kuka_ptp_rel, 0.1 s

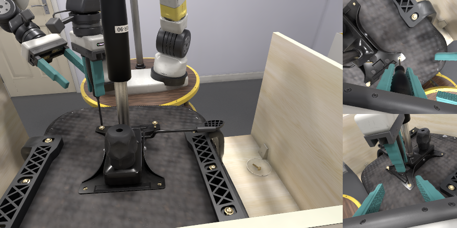R joints -14 -11 -45 137 51 55 -121, 434 -174 369, 47 68 -57, 82 -57 0, 74. L joints -30 20 8 98 -11 64 -12, 494 -113 356, 6 -6 -100, -81 -59 -1, 27. Camera 1071 21 645, -82 10 -56, 13 99 -2

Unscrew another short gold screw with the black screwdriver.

L: PTP_REL {A1 1.64, A2 0.05, A3 2.12, A4 0.08, A5 -0.81, A6 0.07, A7 -10.69}
L: GRIP(0.0)
